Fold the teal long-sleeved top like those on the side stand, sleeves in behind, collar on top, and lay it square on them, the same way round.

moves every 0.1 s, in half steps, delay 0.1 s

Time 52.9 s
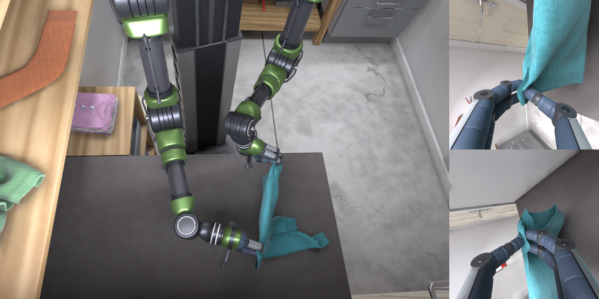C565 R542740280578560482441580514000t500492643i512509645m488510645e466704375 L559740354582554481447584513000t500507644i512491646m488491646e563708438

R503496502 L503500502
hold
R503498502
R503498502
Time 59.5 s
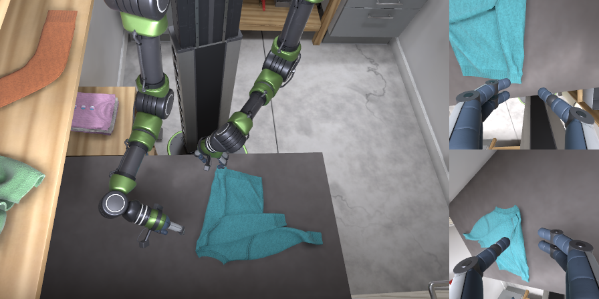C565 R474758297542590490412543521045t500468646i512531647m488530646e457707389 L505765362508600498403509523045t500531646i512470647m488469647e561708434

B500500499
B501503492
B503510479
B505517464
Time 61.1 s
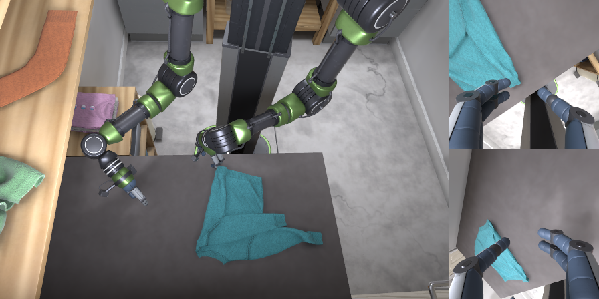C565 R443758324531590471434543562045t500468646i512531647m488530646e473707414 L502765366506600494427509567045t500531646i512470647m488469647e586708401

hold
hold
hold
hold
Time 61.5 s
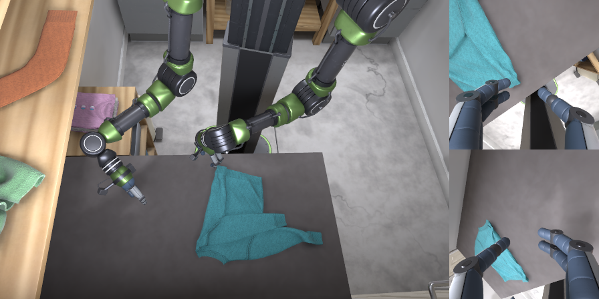C565 R442758325532590471434543562045t500468646i512531647m488530646e473707414 L501765366506600494427509567045t500531646i512470647m488469647e586708402

hold
L517498491500496500500
L530496481500490500500
L552494467500484503500
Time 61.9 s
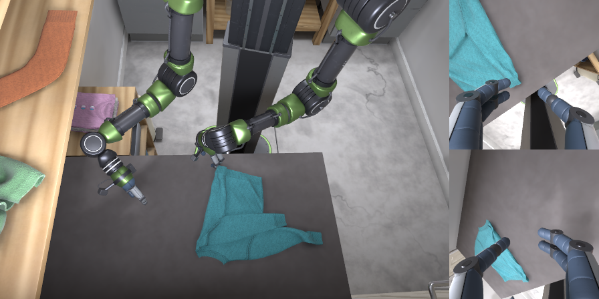C565 R443758324531590471434543562045t500468646i512531647m488530646e473707414 L502765365506600494426509567045t500531646i512470647m488469647e586708402

L567494456500480503500
L587494444500474503500
L600492434500470503500
L608490427500466503500
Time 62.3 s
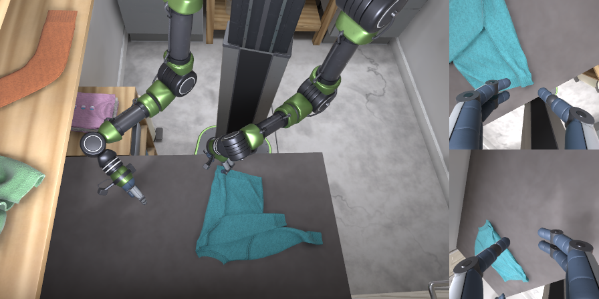C565 R442758324532590471434543562045t500468646i512531647m488530646e473707414 L513764358506600495419507558045t500531646i512470647m488469647e591708404

L613490424500464503500
L615490422500462503500
L617490422500462503500
L617490422500462503500
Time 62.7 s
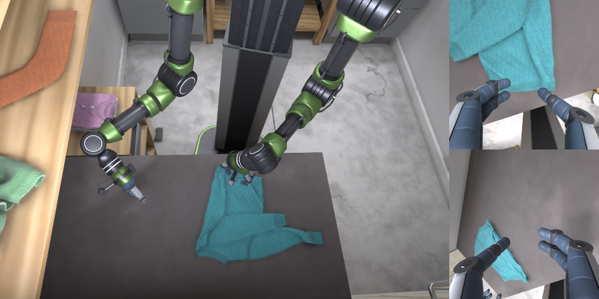C565 R443758324532590471434543562045t500468646i512531647m488530646e473707414 L532763345504600497408504539045t500531646i512470647m488469647e595708411

L619490420500462503500
L617490419500462503500
L617490419500462503500
L616490421500464503500
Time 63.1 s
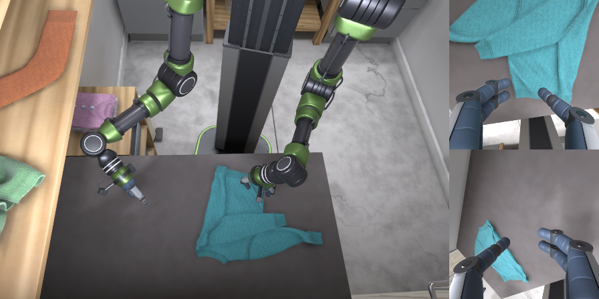C565 R443758324532590471434543562045t500468646i512531647m488530646e473707414 L548761334502600499402502522045t500531646i512470647m488469647e593708413

L613490424502464501500
L604490429502468501500
L594490436500470500500
L576492448500476500500
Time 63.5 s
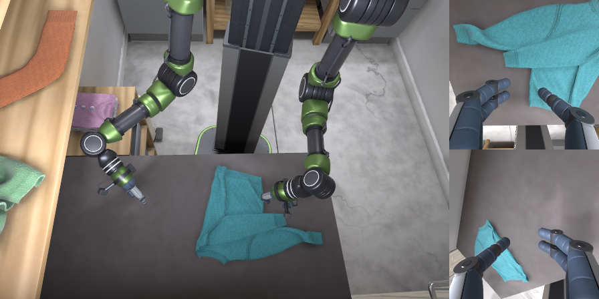C565 R443758324531590471434543562045t500468646i512531647m488530646e473707414 L565760322500600500400500503045t500531646i512470647m488469647e590708409

L561494459500482500500
L540496475500488500500
hold
L511498496
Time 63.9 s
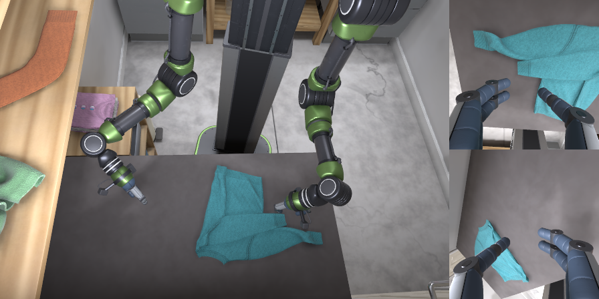C565 R443758324531590471434543562045t500468646i512531647m488530646e473707414 L574759316500600500400500494045t500531646i512470647m488469647e590708404

hold
hold
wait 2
R502508501e498510499 L499508502e500510500
R502524501e498526499 L499524502e500526500
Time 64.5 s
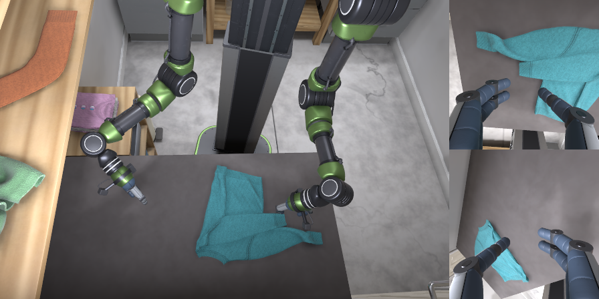C565 R443758324531590471434543562045t500468646i512531647m488530646e473708414 L575759316500600500400500493045t500531646i512470647m488469647e590708403

R500544503e498542499 L500544503e500542500
R500560503e498552499 L502562501e500552500
R500566503e498556499 L502566501e500556500
R502564501e498558499 L502564501e500558500
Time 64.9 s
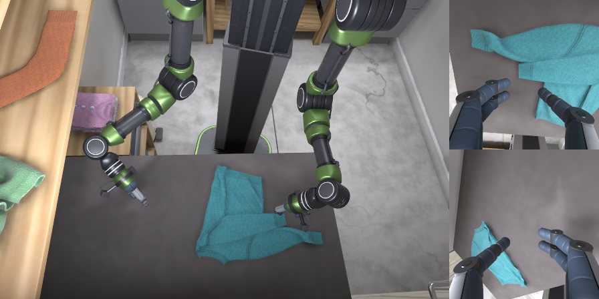C565 R443765324531590471434543562045t500468646i512531647m488530646e473712414 L575766316500600500400500493045t500531646i512470647m488469647e590713403

R502558501e498558499 L500558503e500558500
R502548501e500558500 L500548503e500558500
R502532501e500546500 L500532503e500546500
hold
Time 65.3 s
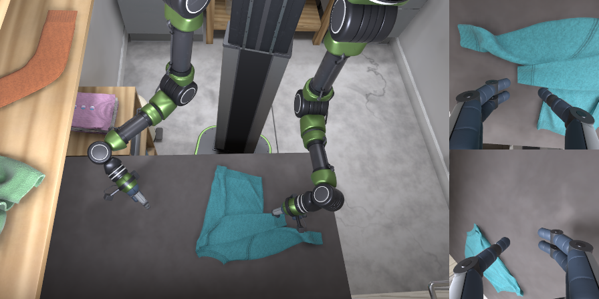C565 R443774324531590471434543562045t500468646i512531647m488530646e473721413 L575775316500600500400500493045t500531646i512470647m488469647e590722403

hold
R500500503
hold
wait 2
L486516502t500498499i500502499m500502499
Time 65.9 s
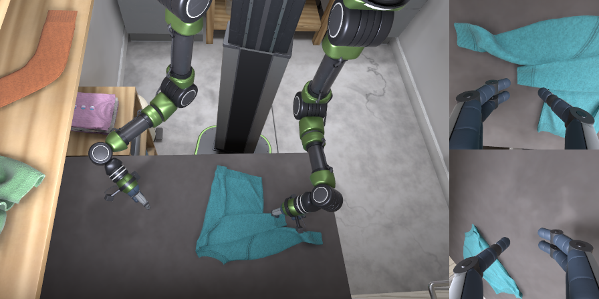C565 R443775324531590471434543562045t500468646i512531647m488530646e473725414 L575777316500600500400500493045t500531646i512470647m488469647e590725403

L472532503t500494499i500505499m500505499
L472550503t500497499i500503499m500502499
L480560502t500494499i500505499m500505499
L490562503t500502501i500499501m500499501
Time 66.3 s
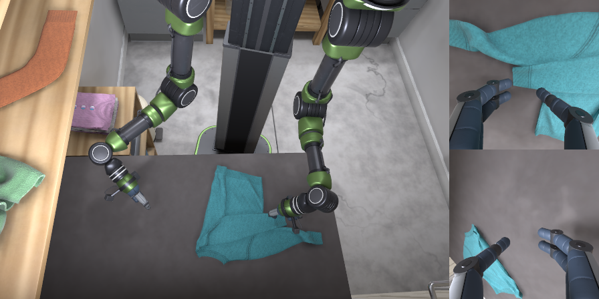C565 R443775324531590471434543562045t500468646i512531647m488530646e473725414 L571782316500600500400500493038t500528645i512473646m488472646e590725403

L499556502i500498501m500499501
L500546503
L502536501
L500526503
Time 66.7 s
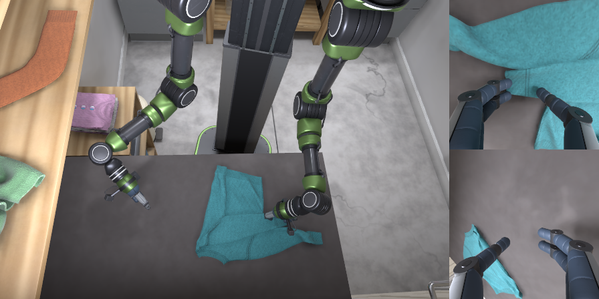C565 R443775324531590471434543562045t500468646i512531647m488530646e473725414 L570790316500600500400500493040t500529646i512472647m488472647e590725403

L502518501
hold
hold
Lm500499500
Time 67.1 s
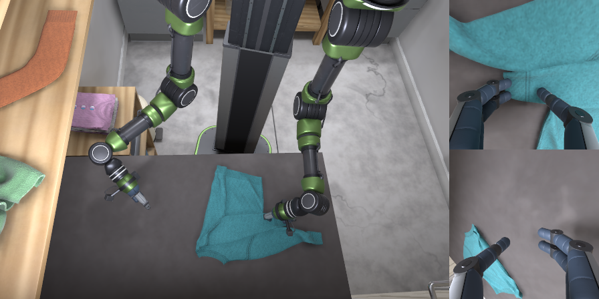C565 R443775325531590471434543562045t500468646i512531647m488530646e473725414 L571793316500600500400500493040t500529646i512472647m488472647e590725403

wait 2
Lt500498500i500502500m500501500
Lt500495499i500503500m500503500
Lt500491498i500507499m500506499
Lt500488497i500509498m500509498
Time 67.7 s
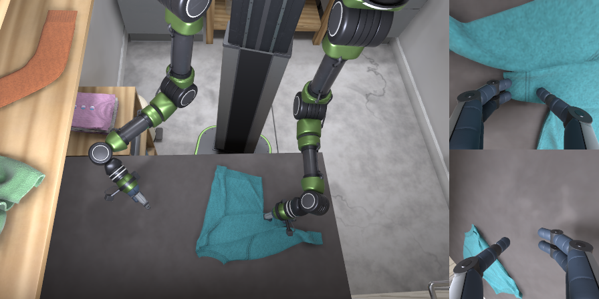C565 R443775325531590471434543562045t500468646i512531647m488530646e473725414 L571793316500600500400500493038t500528645i512472647m488473646e590725402

Lt500490497i500510498
L499504502t500492498i500509498m500508499
Lt500497500i500505500m500504500
Lt500497500i500505500m500505500
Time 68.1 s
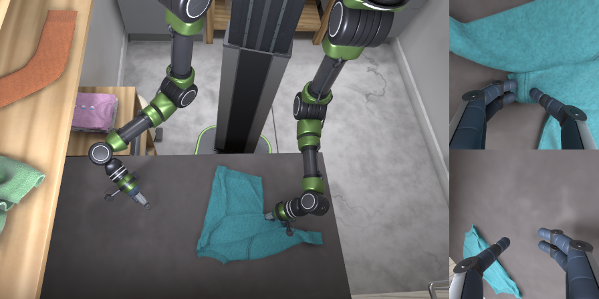C565 R443775324531590471434543562045t500468646i512531647m488530646e473725414 L571793316500600500400500493018t500516642i512481645m488481645e590725402

Lt500499500i500502500m500503500
Lt500496499i500505499m500505499
Lt500497500i500503500m500504500
Lt500496500i500504500m500504500
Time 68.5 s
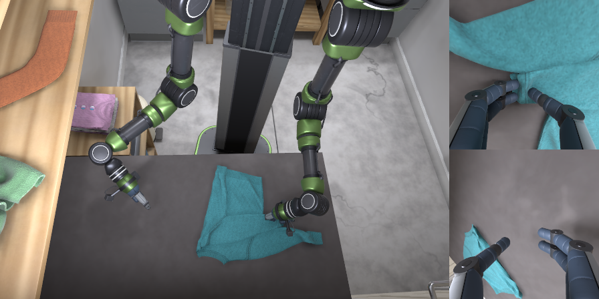C565 R443775325531590471434543562045t500468646i512531647m488530646e473725414 L571793316500600500400500493011t500513642i512485644m488484644e590725402

Lt500497500i500504500m500504500
Lt500496499i500505499m500505499
Lt500496499i500505499m500505499
hold
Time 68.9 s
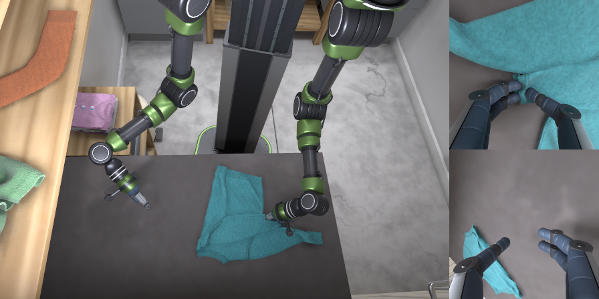C565 R443775325531590471434543562045t500468646i512531647m488530646e473725414 L571793316500600500400500493005t500510642i512488644m488487644e590725402

L500500503i500503500m500503500
Lt500497500i500503500m500503500
L500498503m500503500
Li500503500m500504500
Lt500497499i500503499
Lt500497499i500504499m500504499
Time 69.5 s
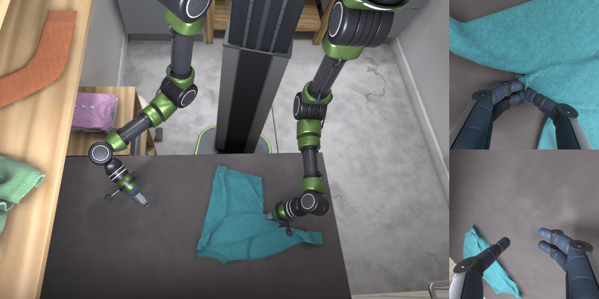C565 R443775324531590471434543562045t500468646i512531647m488530646e473725414 L570793316500600500400500493000t500507642i512491644m488491644e590725402

L502498501t500496499
hold
Li500504499m500503499
Lm500504499
Lt500496498
hold
Li500505499
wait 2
L500494503t500495498
L500486503m500504499
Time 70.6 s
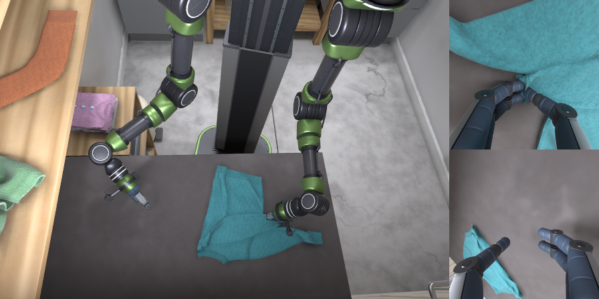C565 R443775324531590471434543562045t500468646i512531647m488530646e473725414 L571793316500600500400500493000t500507643i512493645m488493645e590725402

L498476503
L496468502
L495456503t500494498
L492450504m500504498
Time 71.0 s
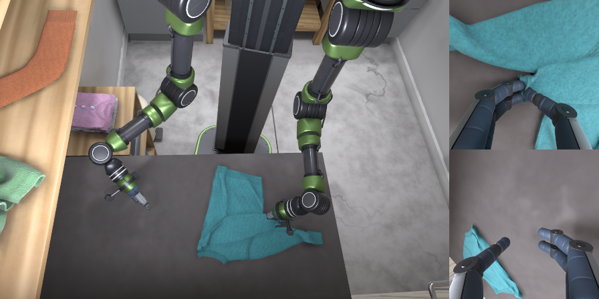C565 R443775324531590471434543562045t500468646i512531647m488530646e473725414 L570789316500600500400500493000t500507643i512493645m488493645e590725403

L493460505i500505498
Lm500505498
L499488502
hold
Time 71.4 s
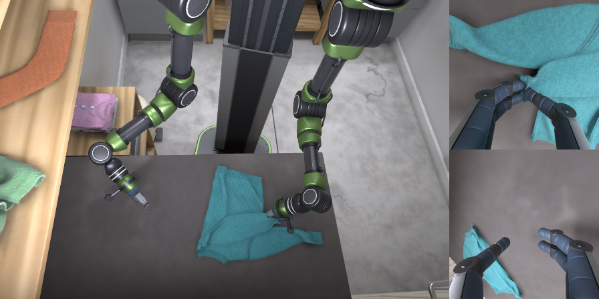C565 R443775325531590471434543562045t500468646i512531647m488530646e473725414 L569784316500600500400500493000t500506643i512493646m488493645e590725404

hold
hold
L496490505499500502500
L492480507498502506500
L485468509498502509500
